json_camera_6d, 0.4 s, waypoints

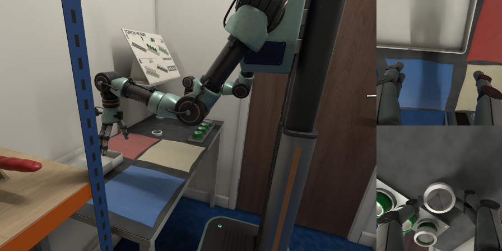R -1 -47 1321, -3 94 34, -40 -32 86, 54, tips 0 -36 145, 12 35 147, -12 35 147. L -283 68 787, -3 94 34, 32 -31 90, 126, tips 0 75 145, 12 -74 147, -12 -74 147. Base. Camera 1216, 3 -94 -34
{"right": {"position": [-0.001, -0.047, 1.321], "rotation": [-0.918, 0.112, -0.381, -0.396, -0.322, 0.860], "gripper": 0.054, "thumb": [0.000, -0.036, 0.145], "index": [0.012, 0.035, 0.147], "middle": [-0.012, 0.035, 0.147]}, "left": {"position": [-0.283, 0.068, 0.787], "rotation": [-0.948, -0.133, 0.289, 0.317, -0.313, 0.895], "gripper": 0.126, "thumb": [0.000, 0.075, 0.145], "index": [0.012, -0.074, 0.147], "middle": [-0.012, -0.074, 0.147]}, "base": [0.000, 0.000, 0.000]}

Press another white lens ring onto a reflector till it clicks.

{"right": {"position": [0.051, -0.051, 1.288], "rotation": [-0.621, 0.250, -0.743, -0.783, -0.230, 0.578], "gripper": 0.040, "thumb": [0.000, -0.028, 0.144], "index": [0.012, 0.029, 0.146], "middle": [-0.012, 0.029, 0.146]}, "left": {"position": [-0.284, 0.068, 0.787], "rotation": [-0.948, -0.134, 0.288, 0.317, -0.314, 0.895], "gripper": 0.126, "thumb": [0.000, 0.075, 0.145], "index": [0.012, -0.074, 0.147], "middle": [-0.012, -0.074, 0.147]}, "base": [0.000, 0.000, 0.000]}
